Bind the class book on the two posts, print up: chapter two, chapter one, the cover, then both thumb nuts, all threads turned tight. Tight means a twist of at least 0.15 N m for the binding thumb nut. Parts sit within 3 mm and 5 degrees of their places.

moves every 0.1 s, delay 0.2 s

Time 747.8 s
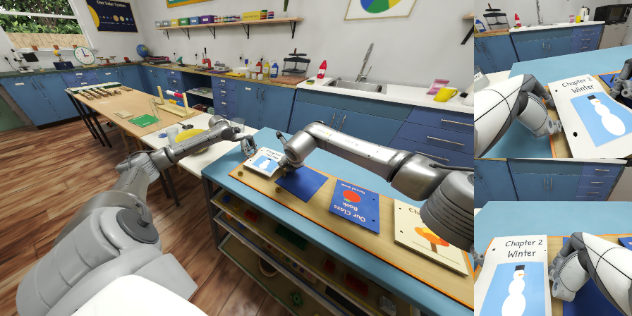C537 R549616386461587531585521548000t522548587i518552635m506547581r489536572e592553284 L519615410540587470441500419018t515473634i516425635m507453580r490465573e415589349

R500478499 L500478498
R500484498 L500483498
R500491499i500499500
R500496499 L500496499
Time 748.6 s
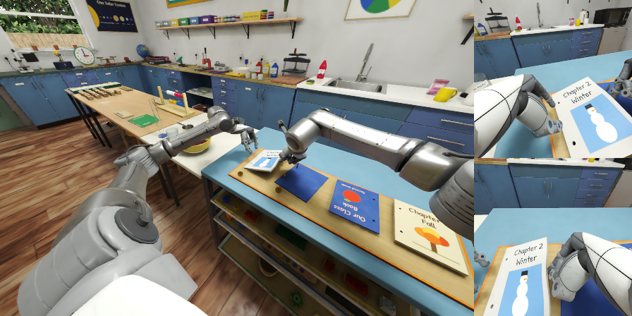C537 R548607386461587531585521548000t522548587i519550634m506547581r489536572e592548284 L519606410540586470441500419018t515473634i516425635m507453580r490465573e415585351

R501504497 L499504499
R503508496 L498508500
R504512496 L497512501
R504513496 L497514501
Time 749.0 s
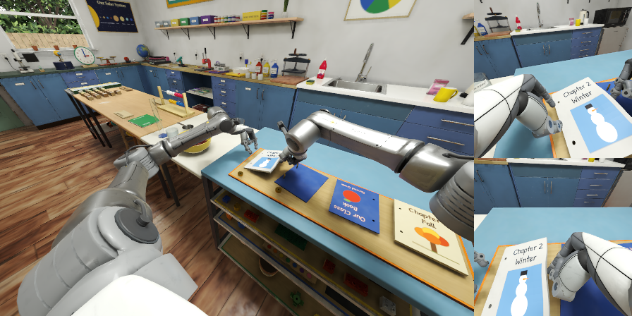C537 R549609385461587531585521548000t522548587i519550634m506547581r489536572e593549283 L518608411540586470441500419018t515473634i516425635m507453580r490465573e415586351

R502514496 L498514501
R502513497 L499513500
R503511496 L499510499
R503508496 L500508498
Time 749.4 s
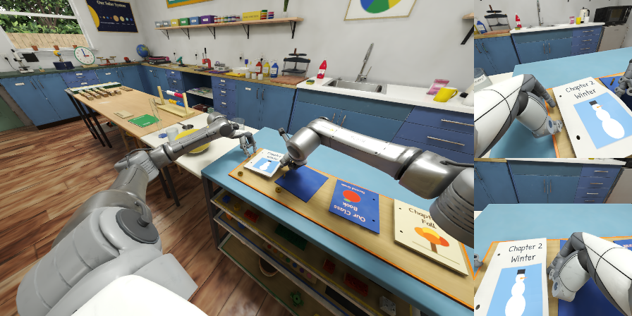C537 R550615385461587531585521548000t522548587i519550634m506547581r489536572e594552283 L517614411540586470441500419018t515473634i516425635m507453580r490465573e415588350

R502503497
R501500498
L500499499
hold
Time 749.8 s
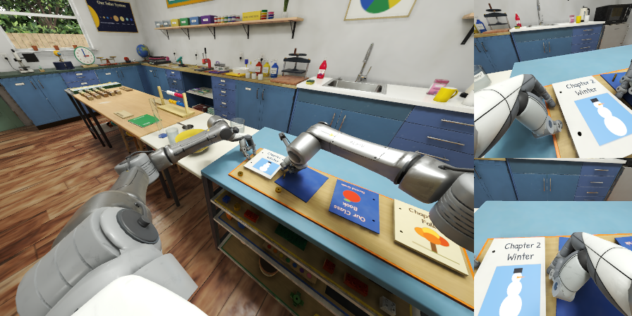C537 R551617384461587531585521548000t522548587i519550634m506547581r489536572e595553283 L517617411540586470441500419018t515474634i516425635m507453580r490465573e415590349

hold
R499499499 L503499497
R498499500 L506499495500501500500
R498499500 L506499495
R498499500 L505499496
R497499500 L503499496
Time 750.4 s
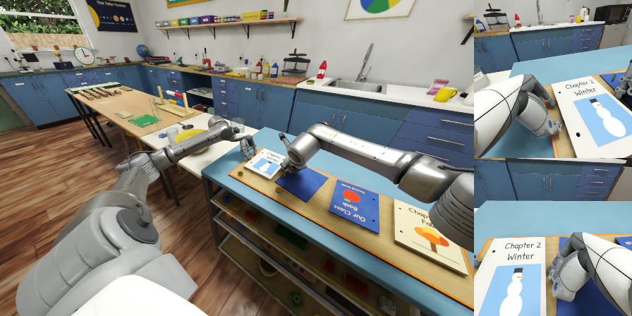C537 R551617384461587531585521548000t522548587i519550634m506547581r489536572e594553283 L519617411540586470440500420018t515474634i516425635m507453580r490465573e416590350

R497499500 L502499496
L502499497
hold
hold
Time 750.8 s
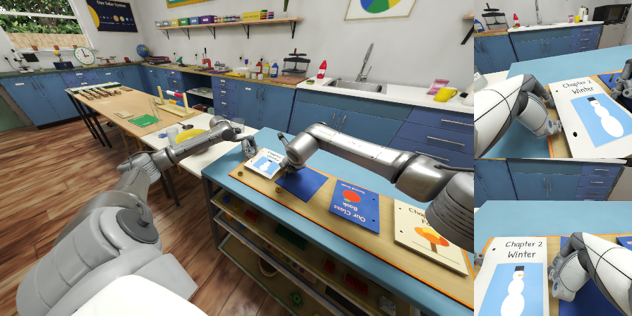C537 R550618385461587531585521548000t522548587i519551634m506547581r489536572e593553283 L520617410540586470440500420018t515473634i516425635m507453580r490465573e416590350

hold
R500494499 L500495498
R501489499 L500489499
R500481499 L500481499
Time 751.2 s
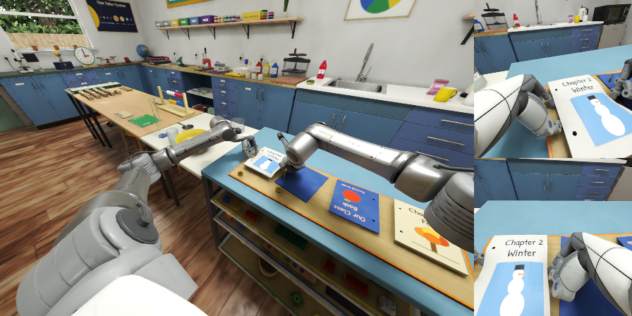C537 R550617385461587531585521548000t522548587i519551634m506547581r489536572e593553283 L520617410540586470440500420018t515474634i516425635m507453580r490465573e416590350

R500476498 L500476498
R499478498 L500477498
R500485498 L500483498
R500491499 L500492499
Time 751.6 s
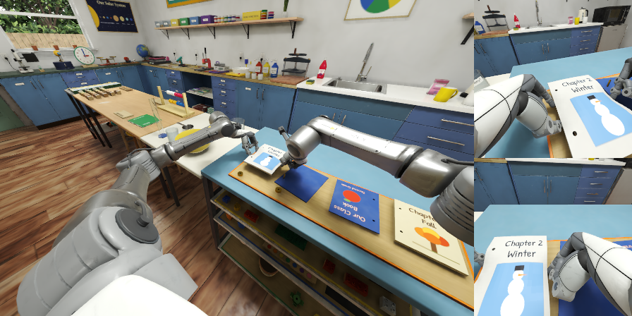C537 R550610385461587531585521548000t522548587i519551634m506547581r489536572e594548283 L520609410540586470440500420018t515474634i516425635m507453580r490465573e416586351

hold
hold
L501498498
R500499498
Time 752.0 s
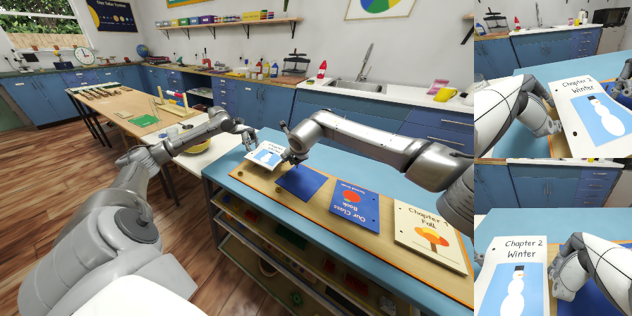C537 R550607385461587531585521548000t522548587i519551634m506547581r489536572e594547283 L520607410540586470440500420018t515474634i516425635m507453580r490465573e416585351

R504499495500501500500 L505498495
R508499491500502500500 L510499492501501500500
R516499483500503500500 L519499486501503500500
R523499476500503500500 L526499480500504500500
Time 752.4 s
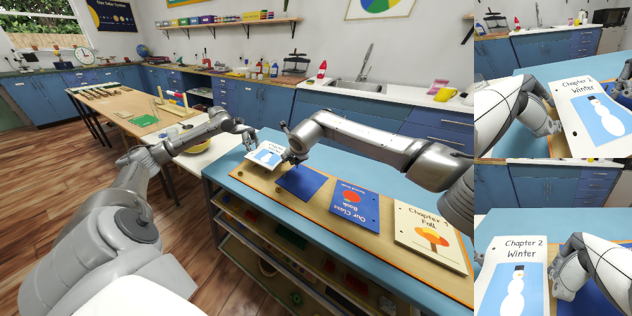C537 R551607384461587531586521547000t522548587i519551634m506547581r489536572e596547282 L521606409540586470440500420018t515474634i516425635m507453580r490465573e417586352

R529499471500504500500 L533499475500504500500
R531499468500505500500 L537498473500505500500
R532499467500505500500e531499476 L537498472500505500500
R533499467499505500500e530502475 L538499472500505500500
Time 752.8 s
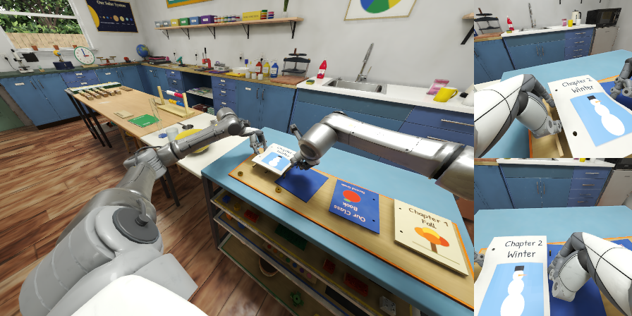C537 R561607374463587534588521543000t522548587i519551634m506547581r489536572e608544274 L532607401538587468436500424018t515474634i516425635m507453580r490465573e424589354

R532499467499505500500e528500474 L537499472500505500500
R531500468499505500500 L536500473500505500500
R524506475 L528505478500504500500
R516511483500502500500 L519510486
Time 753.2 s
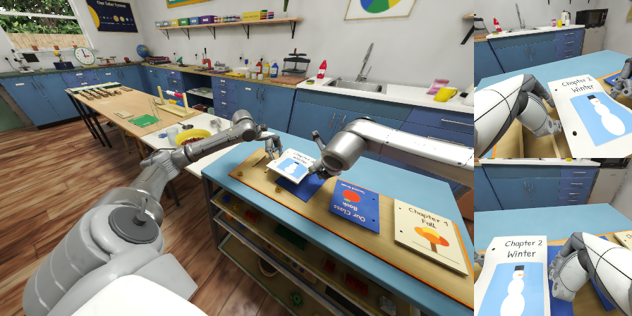C537 R574606361466587537591521536000t522548587i519551634m506547581r489536572e620543262 L548606389535587465430500429018t515474634i516425635m507453580r490465573e435592356

R507513491 L509513493500501499500
R502511496 L502511497
R499506498499500500500 L499506498
R500501499
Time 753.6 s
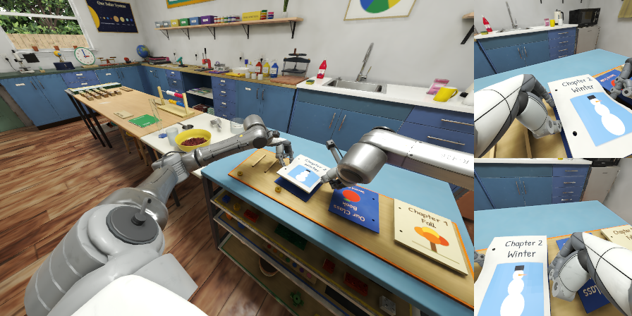C537 R580611355467587538592521533000t522548587i519551634m506547581r489536572e623546259 L555611385534587464428500431018t515474634i516425635m507453580r490465573e438595356

R500499499
hold
hold
L500499499
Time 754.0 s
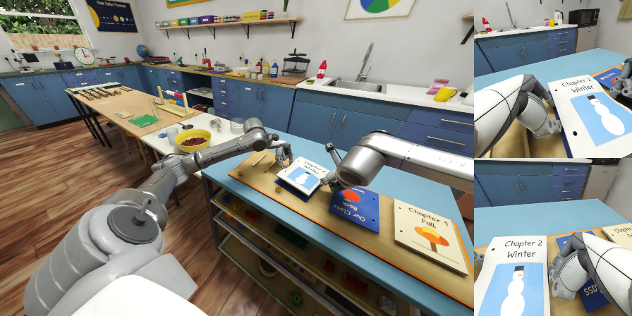C537 R580612355467587537592521533000t522548587i519551634m506547581r489536572e623546259 L554612384535587464428500431018t515474634i516425635m507453580r490465573e438596356

R500500499 L501499499
L501500499
R500501499500501500500 L501500499
R500501499 L500501499
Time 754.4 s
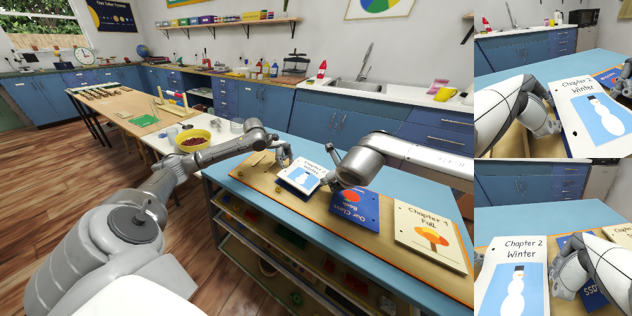C537 R580612355467587537592521533000t522548587i519551634m506547581r489536572e623546259 L555612385535587464428500431018t515474634i516425635m507453580r490465573e439596356

R499502499 L500502499500501500500
R500503499 L500503499
R500505499 L501504499
R500505499 L501505498
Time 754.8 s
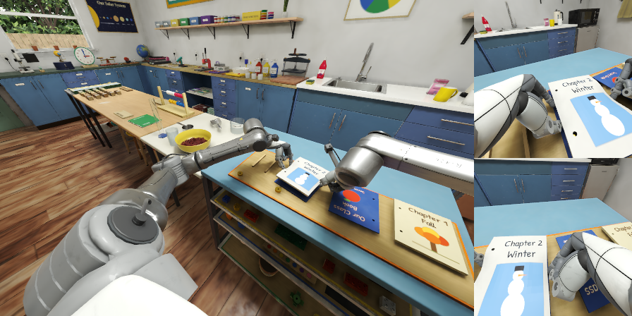C537 R580613355467587537592521532000t522548587i519551634m506547581r489536572e623547259 L555613385534587463427500432018t515474634i516425635m507453580r490465573e439596355

R500504499 L500504498
L500502498
hold
hold
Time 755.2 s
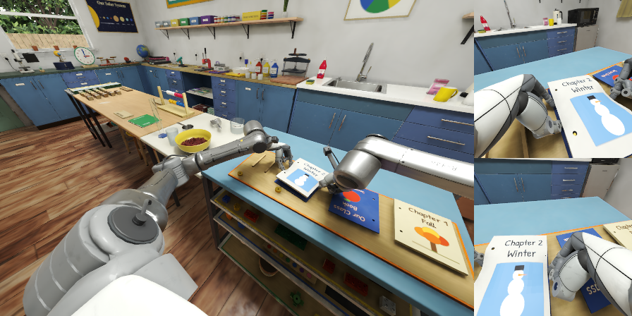C537 R580616355467587537592521532000t522548587i519551634m506547581r489536572e623548260 L555615385534586463427500432018t515474634i516425635m507453580r490465573e439597355

L500499499
hold
R500500498 L499500499
R501501497 L499501500
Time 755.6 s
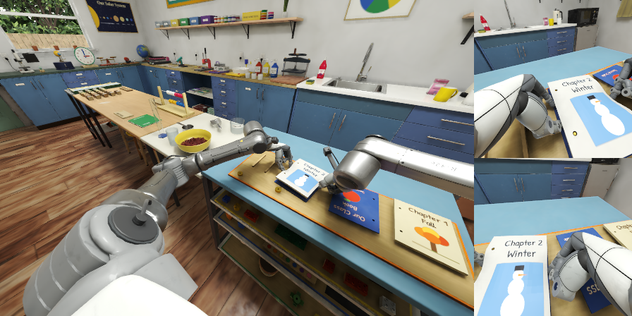C537 R580616355467587537592521532000t522548587i519551634m506547581r489536572e623548260 L555616385534586463427500432018t515474634i516425635m507453580r490465573e439597355

R502501496 L498500501
R502500496 L498499501
hold
R501499498
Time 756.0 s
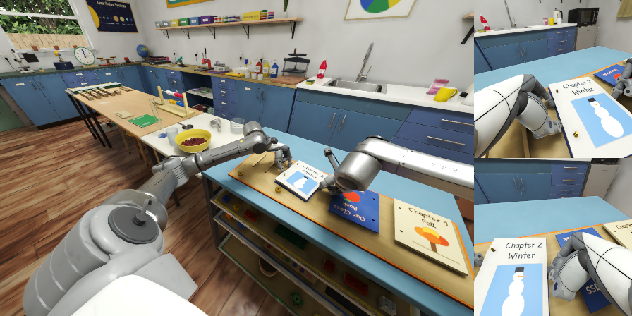C537 R581616354467587537592521532000t522548587i519551634m506547581r489536572e623548259 L554616386534586463427500432018t515474634i516425635m507453580r490465573e438597355

hold
hold
R501495497 L499495500
R502490496 L498490501
R501482497 L498481501
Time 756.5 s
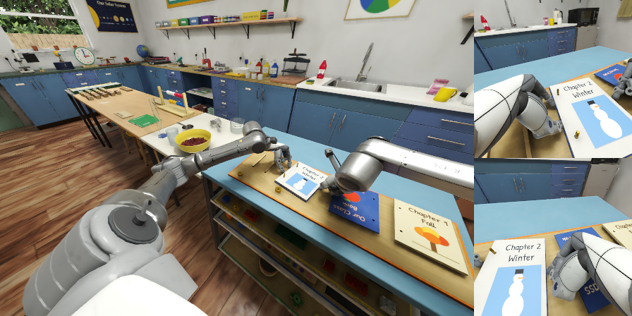C537 R581616354467587537592521532000t522548587i519550634m506547581r489536572e624548258 L554616386534586463427500432018t515474634i516425635m507453580r490465573e438597355

R500476498 L499475500
R500477499 L500477499
R501485499 L500485498
R501493499 L500492499
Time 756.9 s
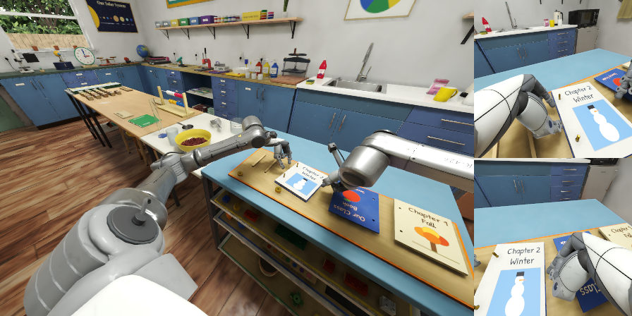C537 R581609353467587537592521532000t522548587i519550634m506547581r489536572e624543257 L553608387534586463427500432018t515474634i516425635m507453580r490465573e438593357

hold
hold
hold
R505498495 L505499494
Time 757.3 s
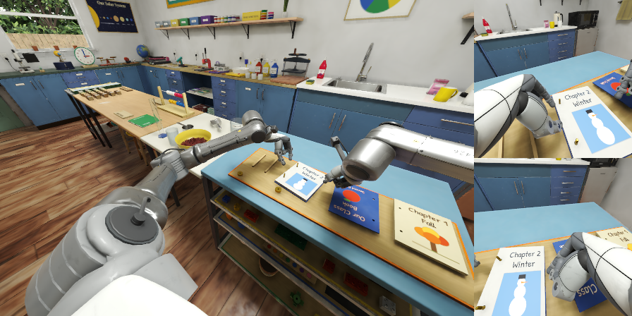C537 R582606353467587537592521532000t522548587i519550634m506547581r489536572e624542257 L553606387534587463427500432018t515474634i516425635m507453580r490465573e438592357

R511498491 L511499489500499500500
R522499483501498500500 L521499481500498500500
R532500476500497500500 L529499474500498500500
R540499471500497501500 L536499468501497500500
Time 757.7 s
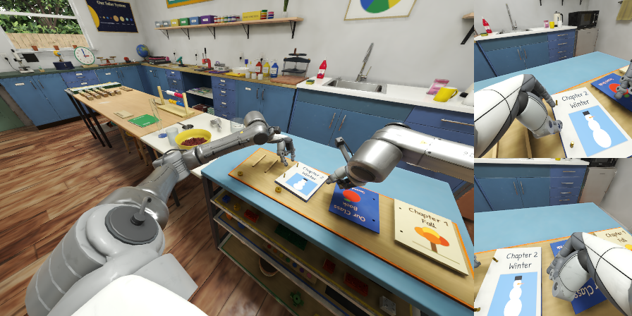C537 R586606350467587537592521533000t522548587i519550634m506547581r489536572e628542252 L558606383535586464428500431018t515474634i516425635m507453580r490465573e442593357

R544499469500497501500 L539499465501497500500
R545499468500497500500 L541499464500497500500
R545499468500497500500 L541499464500497500500
R545499468500497500500 L541499464500497500500
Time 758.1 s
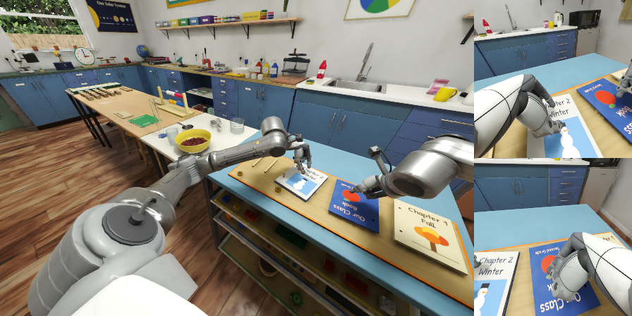C537 R604606338465587536590521537000t522548587i519550634m506547581r489536572e638542234 L573606369536587465431500428018t515474634i516425635m507453580r490465573e456598357

R545499468500497500500 L541499464500497500500
R544499468500497500500 L540499464500497500500
R543499468500497500500 L540499464500497500500e544502489
R544499468500497500500 L540499464501497500500e544501487
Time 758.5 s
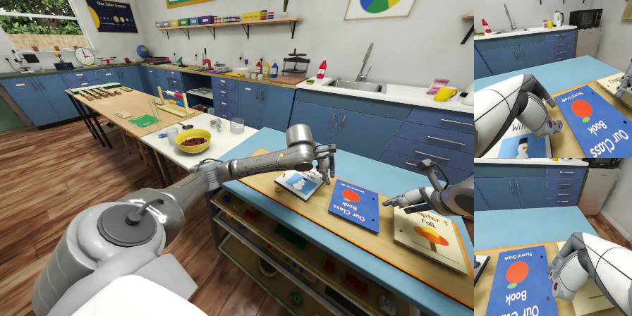C537 R623606325464587534589521541000t522548587i519550634m506547581r489536572e643542214 L591606355537587467434499425018t515474634i516425635m507453580r490465573e474601354

R544499469500497500500 L540499464501497499500e545501484
R544499469500497500500 L540500465500496499500e544501482
R543499469500497500500 L540499466500496499500
R539499472500497500500 L536499468500497500500
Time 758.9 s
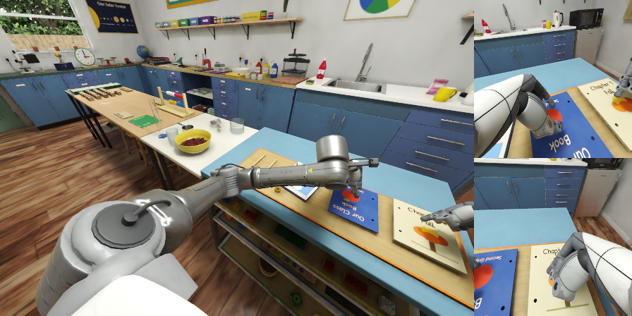C537 R639606313462587532587521545000t522548587i519550634m506547581r489536572e645542201 L606606342539587469437500422018t515474634i516425635m507453580r490465573e488601349

R534498476500497500500 L531499471500498500500
R524499482 L522499480500498499500
R515499489 L513499488
R506498495 L504499495
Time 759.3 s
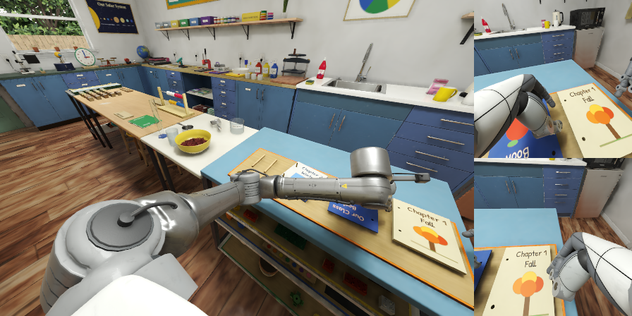C536 R656606301460587531585522548000t522548587i519550634m506547581r489536572e644544187 L622606328540587470441500419018t515474634i516425635m507453580r490465573e507600340

L500499498
hold
hold
R498499500
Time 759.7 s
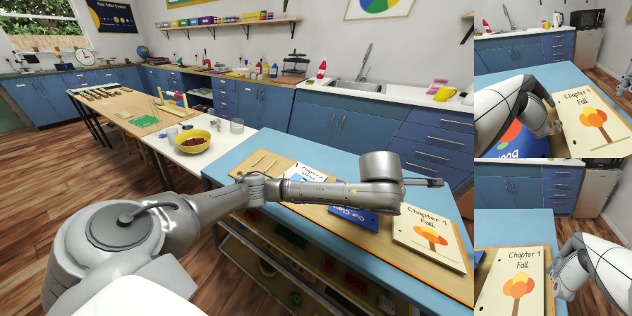C536 R658606300461587531585521548000t522548587i519550634m506547581r489536572e644544186 L624606327540587471441500419018t515474634i516425635m507453580r490465573e508600339

hold
R497499501 L498499501
R496499502500499500500 L497499501
Re500497503
hold
L499499500
